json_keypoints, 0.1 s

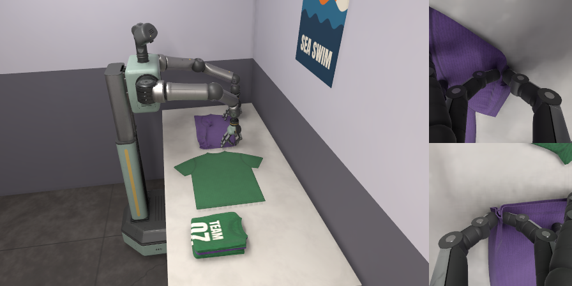R 578 -57 816, 1 1 -100, -100 0 -1, 2, tips 0 -12 143, 23 87 141, 0 8 144, -23 79 144. L 662 312 817, 1 0 -100, 100 0 1, 0, tips 0 11 143, 23 -89 140, 0 -7 144, -23 -81 144. Base. Camera 204 -1762 1939, 12 83 -54, 99 -15 -1
{"right": {"points": [577.7, -57.7, 936.4, 589.2, -56.8, 816.4, 567.5, -56.7, 816.3], "thumb": [0.0, -11.6, 143.2], "index": [23.0, 87.5, 141.0], "middle": [0.0, 7.9, 143.7], "ring": [-23.0, 79.0, 144.3]}, "left": {"points": [661.0, 312.2, 937.0, 672.7, 311.8, 817.1, 652.2, 311.7, 816.9], "thumb": [0.0, 10.9, 143.3], "index": [23.0, -89.1, 140.0], "middle": [0.0, -7.2, 144.2], "ring": [-23.0, -80.9, 143.9]}, "base": [0.0, 0.0, 0.000]}

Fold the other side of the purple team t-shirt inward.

{"right": {"points": [577.2, -57.3, 933.4, 587.2, -56.5, 813.5, 567.2, -56.5, 813.4], "thumb": [0.0, -7.0, 141.9], "index": [23.0, 87.3, 141.1], "middle": [0.0, 1.7, 141.5], "ring": [-23.0, 77.4, 145.0]}, "left": {"points": [659.2, 312.0, 937.5, 669.9, 311.7, 817.6, 650.0, 311.7, 817.5], "thumb": [0.0, 5.8, 141.2], "index": [23.0, -90.0, 139.5], "middle": [0.0, -0.3, 141.8], "ring": [-23.0, -78.0, 144.7]}, "base": [0.1, 0.0, 0.000]}
